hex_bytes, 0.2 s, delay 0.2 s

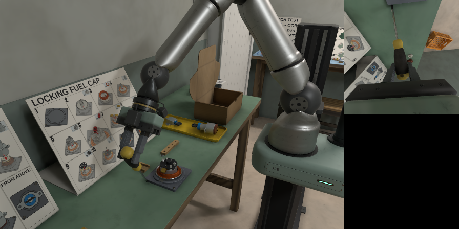R -108 378 586, -29 81 -51, 87 0 -49, 33. Base. Camera 1327, 0 40 91, 100 -1 0

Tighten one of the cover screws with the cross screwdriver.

8A88047427F698380FFFB800800800
